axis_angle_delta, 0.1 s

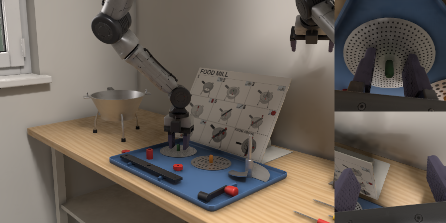R 385 -132 377, 72 -1 -70, -1 -100 0, 94. L 330 279 27, 0 0 -100, 5 -100 0, 40. Base. Camera -881 -168 447, 90 37 -23, 37 -93 0

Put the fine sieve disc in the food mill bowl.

right position: 0.0 0.0 0.0
left position: 0.0 0.0 0.1; rotation: 0.36 -0.85 -0.38 0.1; gripper: 2.9
base: 0.0 0.0 0.0
